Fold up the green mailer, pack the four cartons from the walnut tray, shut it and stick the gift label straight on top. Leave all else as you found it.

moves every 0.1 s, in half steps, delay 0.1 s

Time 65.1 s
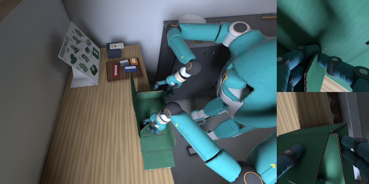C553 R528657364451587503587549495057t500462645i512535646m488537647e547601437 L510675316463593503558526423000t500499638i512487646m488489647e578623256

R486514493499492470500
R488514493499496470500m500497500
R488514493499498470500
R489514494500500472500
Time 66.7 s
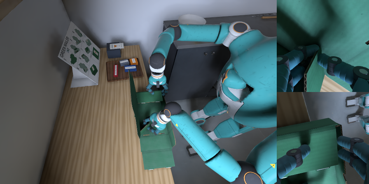C553 R522656363513599500599487499035t500477642i512528646m488530646e546602430 L510675316463593503558526423000t500499638i512487646m488489647e578623256

R447514493503512527500t500490504
R460514494507528543500t500485505m500502501
R472514496510536553500t500484503m500502500
R476518495509540555500t500492500i500501501m500504500e498490493
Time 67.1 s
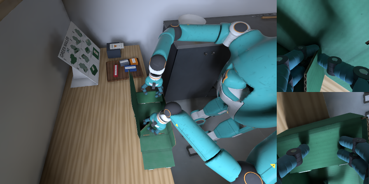C553 R514656361486599505597515483049t500466646i512534646m488531647e545600429 L510675316463593503558526423000t500499638i512487646m488488647e578623256

R478520501507540543500t500498499
R483518506504538529500t500499499i500504501m500505500
R486516514502538522500i500505502 L506550496
R487516519503538520500t500499500i500505501
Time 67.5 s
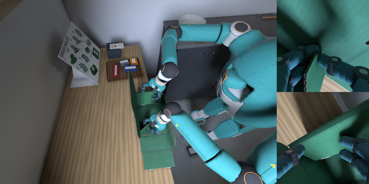C553 R511657362464592518580540455056t500462645i512536646m488536647e545599426 L510675316463593503558526423000t500499638i512487646m488489647e578623256

R489522519503544514500i500504501
R489528517500550506500t500501500i500502501
R490534515498554499500i500501501
R490538515497554497500t500503500i500497501m500497500
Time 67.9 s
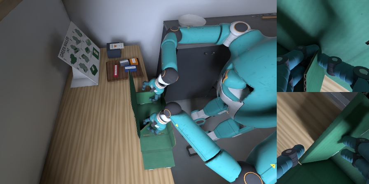C553 R510662365470590530557542430058t500463645i512539647m488536647e545603421 L510675316463593504558526423000t500499638i512487646m488489647e578623256

R491536512492546493500t500506499i500495499m500495499
R493530508486536491500t500511498i500490498m500492499
R493524506483528489500t500504499i500495499m500497499
R494522504481522489500i500497500
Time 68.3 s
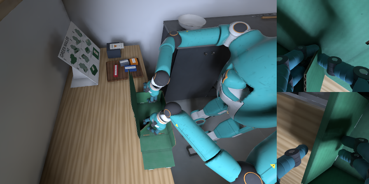C553 R510667366482594528541533415044t500471644i512534646m488530646e545608421 L510675316463593504558526423000t500499638i512487646m488489647e578623256

R492520504480520490500
R492520504480522490500m500501501
R495518502478522490500t500503500i500494500m500497500
R495514502478520490500m500496500
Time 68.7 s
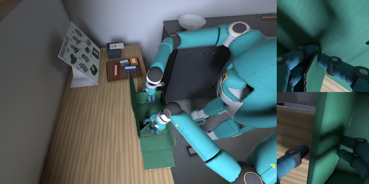C553 R510670367492599514528516405046t500470644i512534646m488531646e546612426 L510675316463593504558526423000t500499638i512487646m488489647e578623256

R494512504480520490500i500495500
R492510504482520491500t500503500i500495500m500496500
R494508504488512493500t500503500
R494504504i500496500m500496500
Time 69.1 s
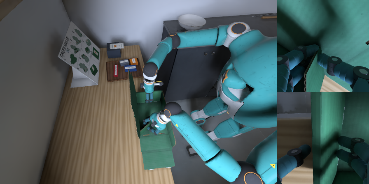C553 R510671367500600502517502401038t500474644i512530646m488528646e548614430 L510675316463593504558526423000t500499638i512487646m488489647e578623256

R493504506t500502500i500496500m500495500
R493504506t500502500i500495499
Rt500502500i500495499m500495499
Rt500503500i500494499m500494499
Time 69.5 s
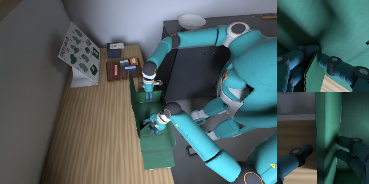C553 R510671368500600501517501401034t500476644i512528646m488527647e548615431 L510675316463593504558526423000t500499638i512487646m488489647e578623256

Rt500504500i500494499m500493499
Rt500505499i500493499m500493499
Rt500505499i500492499m500492499
Rt500506498i500492498m500491498
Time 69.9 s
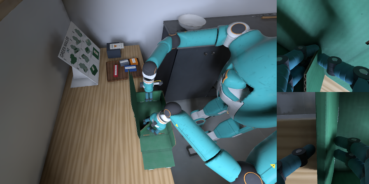C553 R509671368500600501517501401025t500481643i512524646m488523646e548615431 L510675316463593504558526423000t500499638i512487646m488489647e578623256

Rt500506498i500492498m500491498
Rt500506499i500492498m500491498
Rt500505499i500492499m500491498
Rt500506499i500492499m500491498
